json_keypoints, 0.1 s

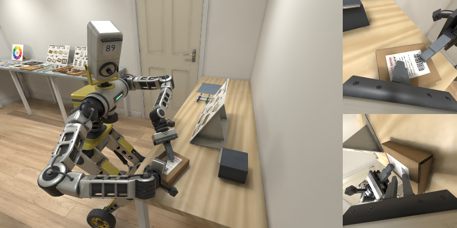R 418 -290 57, 4 89 -45, -22 -44 -87, 14. L 444 -220 50, 44 -57 -70, -79 -61 0, 0. Base. Camera 553 -823 606, -16 87 -48, 98 18 0
{"right": {"points": [413.0, -397.2, 111.1, 421.3, -282.9, 71.6, 413.8, -297.9, 41.6]}, "left": {"points": [391.3, -151.6, 133.7, 435.9, -225.9, 50.1, 451.7, -213.6, 50.0]}, "base": [0.0, 0.0, 0.000]}

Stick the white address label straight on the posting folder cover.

{"right": {"points": [409.0, -406.7, 112.1, 417.2, -292.4, 72.1, 409.0, -308.5, 40.7]}, "left": {"points": [400.0, -136.8, 133.5, 444.5, -209.9, 48.8, 460.4, -197.4, 48.8]}, "base": [0.0, 0.1, 0.000]}
